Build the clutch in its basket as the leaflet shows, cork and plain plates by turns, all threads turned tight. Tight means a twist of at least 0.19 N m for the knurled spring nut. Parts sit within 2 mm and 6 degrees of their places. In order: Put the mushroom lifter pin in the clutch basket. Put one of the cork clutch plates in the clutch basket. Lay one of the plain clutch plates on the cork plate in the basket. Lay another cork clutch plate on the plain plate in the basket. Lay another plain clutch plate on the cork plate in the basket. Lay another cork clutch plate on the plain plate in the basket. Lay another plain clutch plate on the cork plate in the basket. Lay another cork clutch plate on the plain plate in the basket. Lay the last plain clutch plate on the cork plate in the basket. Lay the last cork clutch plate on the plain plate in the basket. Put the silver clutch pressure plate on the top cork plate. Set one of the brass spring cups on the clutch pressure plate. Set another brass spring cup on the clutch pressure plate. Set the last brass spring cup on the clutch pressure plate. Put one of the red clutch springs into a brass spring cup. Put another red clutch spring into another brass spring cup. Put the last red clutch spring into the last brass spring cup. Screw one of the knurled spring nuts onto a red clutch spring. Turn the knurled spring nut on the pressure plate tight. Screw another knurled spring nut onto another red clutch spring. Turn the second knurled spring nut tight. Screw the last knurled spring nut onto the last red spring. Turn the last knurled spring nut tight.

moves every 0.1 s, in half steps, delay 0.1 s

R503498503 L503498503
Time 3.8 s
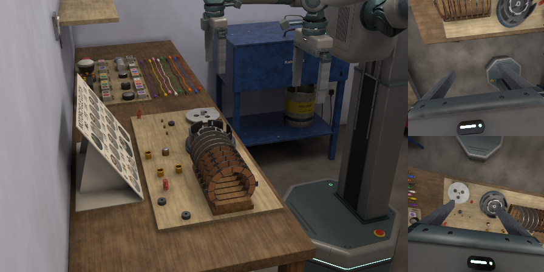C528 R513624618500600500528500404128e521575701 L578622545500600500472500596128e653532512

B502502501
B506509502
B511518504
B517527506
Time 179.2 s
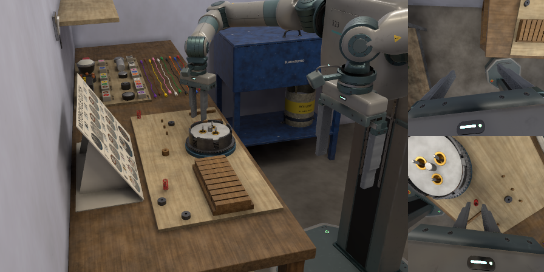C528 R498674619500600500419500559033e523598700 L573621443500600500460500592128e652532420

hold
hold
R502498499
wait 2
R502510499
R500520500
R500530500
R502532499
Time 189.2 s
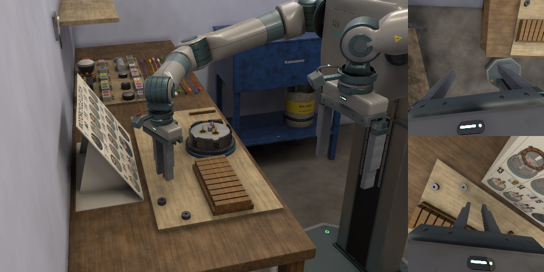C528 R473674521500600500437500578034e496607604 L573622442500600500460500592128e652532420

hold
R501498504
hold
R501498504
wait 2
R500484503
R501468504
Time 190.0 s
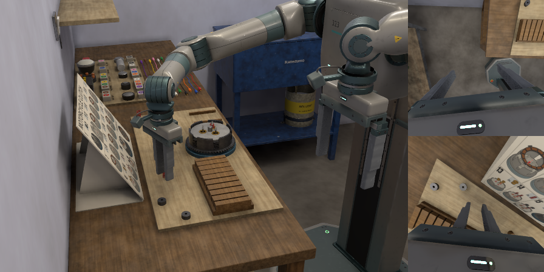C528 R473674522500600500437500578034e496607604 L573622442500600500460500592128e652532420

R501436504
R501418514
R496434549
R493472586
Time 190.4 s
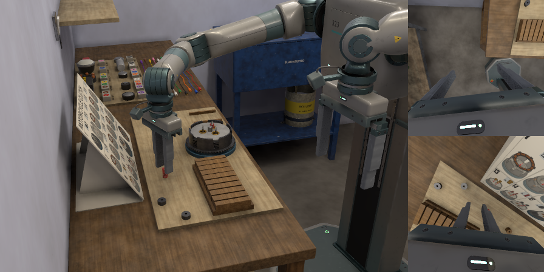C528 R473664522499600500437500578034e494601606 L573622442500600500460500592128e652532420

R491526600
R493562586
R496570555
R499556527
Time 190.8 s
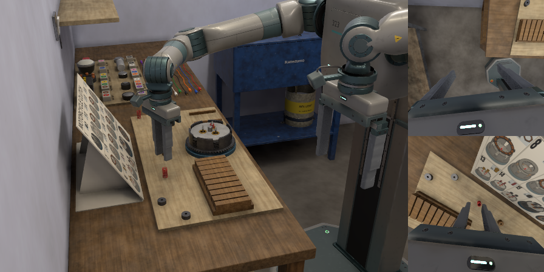C528 R471668537499600500437500578034e494605620 L573621443500600500460500592128e652532420

R500532510
hold
hold
hold
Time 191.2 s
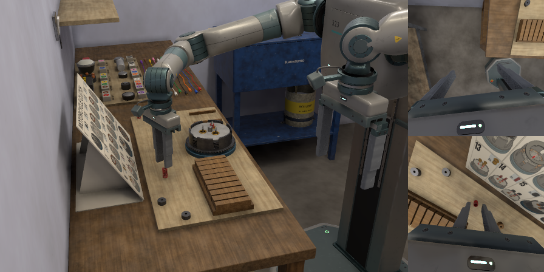C528 R471674538500600500437500578034e494608621 L573622442500600500460500592128e652532420

hold
hold
R503510500
R504520502
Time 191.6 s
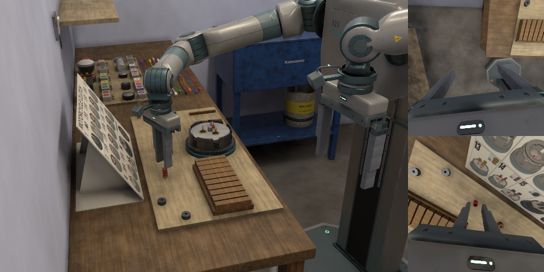C528 R471674539500600500437500578034e494608621 L573622442500600500460500592128e652532420

R504530502
R503530503
R503522503
R503512503
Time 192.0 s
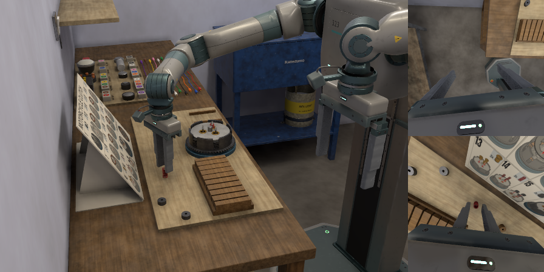C528 R472679539500600500437500578034e495610621 L573622442500600500460500592128e652532420

hold
hold
R501498502500500500466
hold
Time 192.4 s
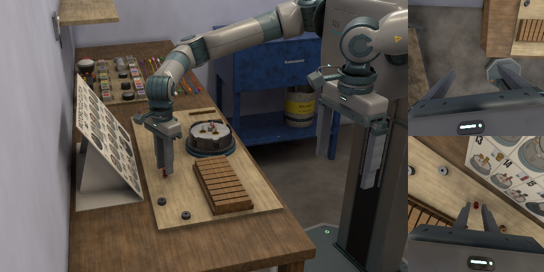C528 R472680539500600500437500578020e495610621 L573622442500600500460500592128e652532420

hold
hold
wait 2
R500486503
R501468504
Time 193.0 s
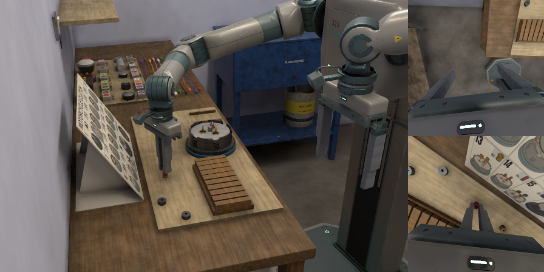C528 R472679538500600500437500578014e495610621 L573622442500600500460500592128e652532420

R501436504
R506408508
R516388523
R529384546
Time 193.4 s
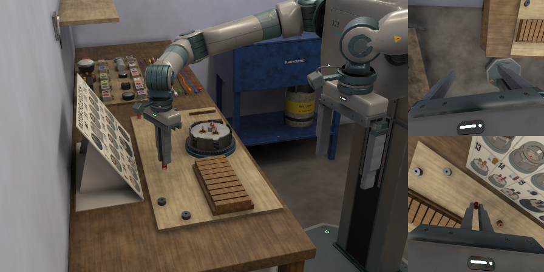C528 R472667539499600500437500578014e493604622 L573622442500600500460500592128e652532420

R549408576
R564438600
R576470616500500497500
R580488623
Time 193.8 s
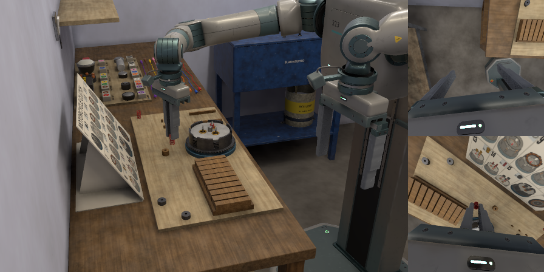C528 R481655553499600500437499578014e493599637 L573622442500600500460500592128e652532420

R583496624
R583500624
R580500618
R573502608
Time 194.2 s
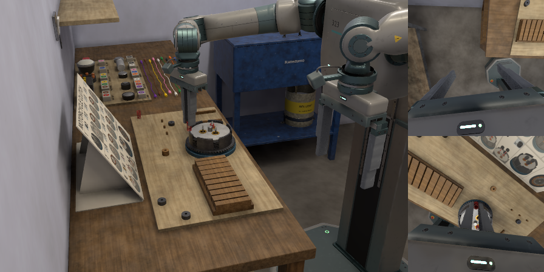C528 R494654572499600499437500578014e497600657 L573622442500600500460500592128e652532420

R554508582
R537514555
R520514528
hold
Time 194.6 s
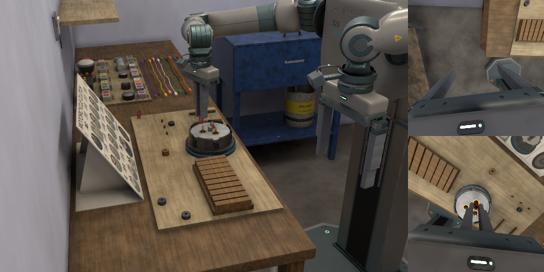C528 R501656583500600500437500578014e501601667 L573621443500600500460500592128e652532420

hold
hold
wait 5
R503500500
R503504500
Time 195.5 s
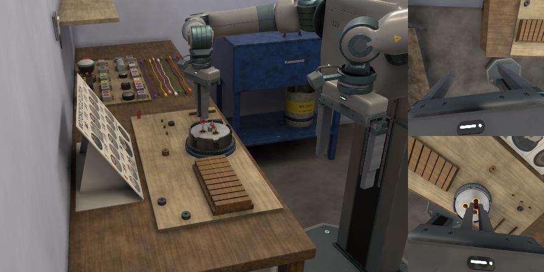C528 R501656584500600500437500578014e501601668 L573622443500600500460500592128e652532420

R504506502
R503510503
R501512502
R501512502
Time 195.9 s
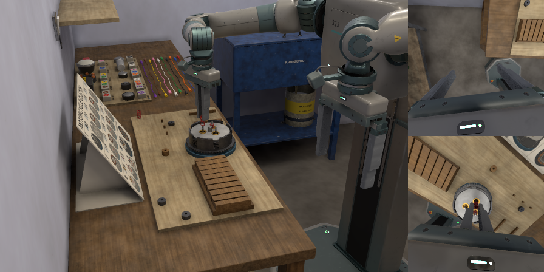C528 R502658584500600500437500578014e502602668 L573622443500600500460500592128e652532420

R501512502
R501512502
R501512502
R501512502
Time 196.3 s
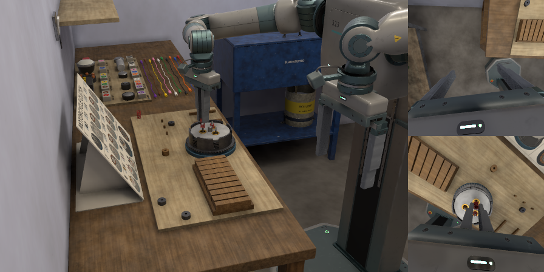C528 R502660584500600500437500578014e502603668 L573622443500600500460500592128e652532420

R501512502
R501512502
R501512502
R501510502
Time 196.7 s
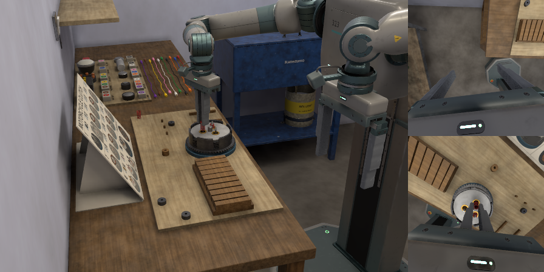C528 R502663584500600500437500578014e502604668 L573622443500600500460500592128e652532420

hold
R503506500
R503504500
R503506500
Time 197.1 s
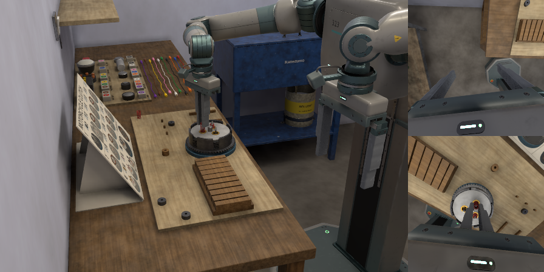C528 R502664583500600500437500578014e503605668 L573622443500600500460500592128e652532420

R501506502
R501508502
R501510502
R501510502
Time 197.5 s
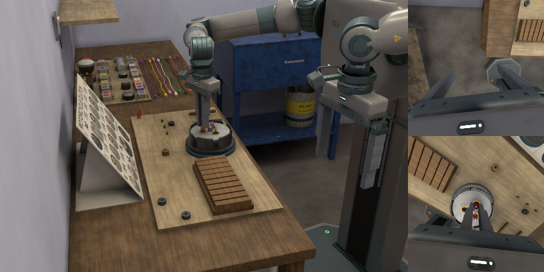C528 R502665583500600500437500578014e503606668 L573622443500600500460500592128e652532420

R501512502
R501512502
R501512502
R501510502
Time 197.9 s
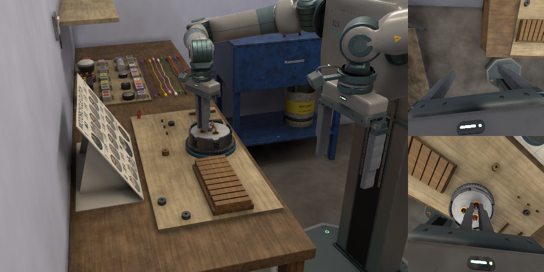C528 R502668583500600500437500578014e503607668 L573622443500600500460500592128e652532420

R501508502
hold
hold
hold
R501500502500500500510
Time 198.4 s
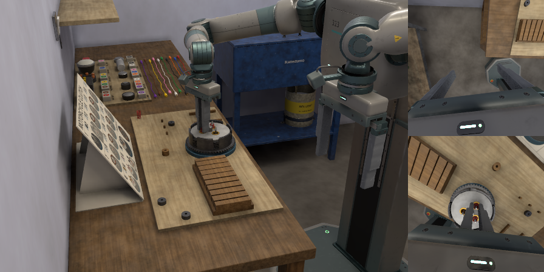C528 R502669583500600500437500578014e503607668 L573622443500600500460500592128e652532420

R501500502500500500507
hold
hold
R501492502
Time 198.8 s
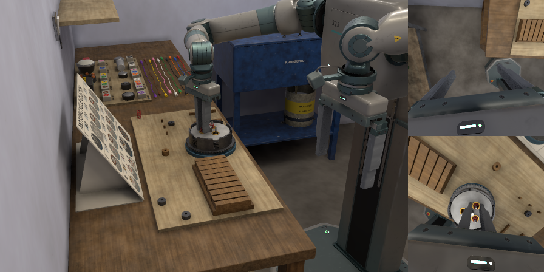C528 R502669584500600500437500578021e503607668 L573622443500600500460500592128e652532420

R501480502
R494464508500504500500e495474507
R481450521500510500500
R459452544500522500500
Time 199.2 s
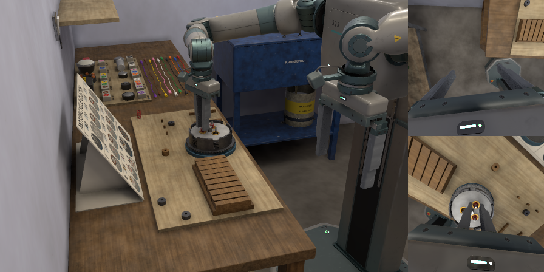C528 R501664584500600500439500579021e503604669 L573622442500600500460500592128e652532420

R435468569500532500500
R415484589500542500512
R406496600500546500500
R403498602500546500500
